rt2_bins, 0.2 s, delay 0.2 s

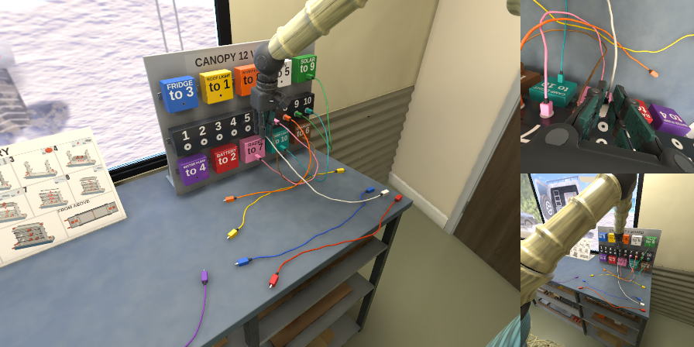R 859 -389 1061, 16 -2 -99, 12 99 0, 14. Camera 231 162 1439, 64 -54 -55, -66 -75 -3

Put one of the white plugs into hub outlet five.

0 136 132 128 128 128 128 255
